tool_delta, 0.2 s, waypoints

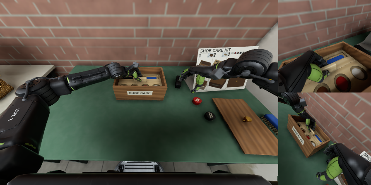R 243 329 339, -12 99 7, -42 -11 90, 70, tips 15 4 124, 21 89 126, 4 89 125, -13 90 122, -28 92 108. L 6 418 493, 51 86 7, -10 14 -98, 9, tips 16 -34 124, 21 -59 126, 4 -57 126, -13 -55 122, -26 -54 109. Base. Head 0 49. Camera 530, 0 75 66, 100 0 0

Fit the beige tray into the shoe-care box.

R500500500500500501499t500500500i500500500m500500500r500500500l500500500 L500500501500500500506t500504500i499496500m500496500r500495500l500498500 B500500500
